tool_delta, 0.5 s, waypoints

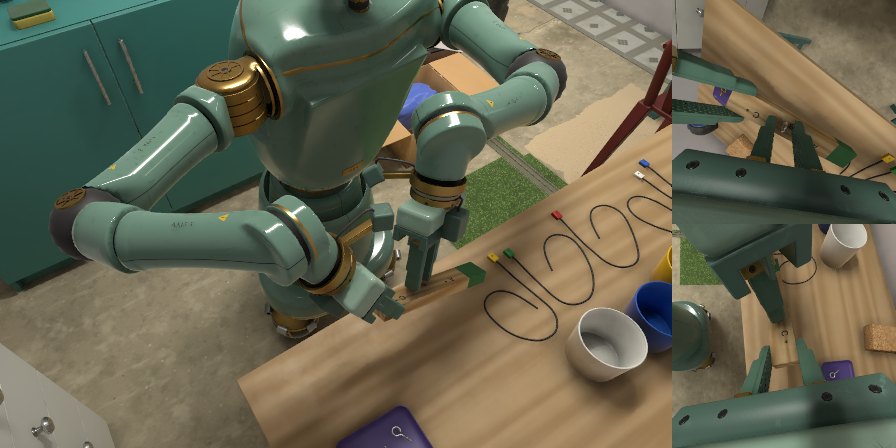R 65 577 307, 56 82 10, 57 -29 -77, 31. L 115 582 349, -8 91 -41, 59 38 72, 22. Camera 699, 0 80 60, 100 0 0

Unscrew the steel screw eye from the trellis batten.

R500500500500500500490 L500500500501500533478
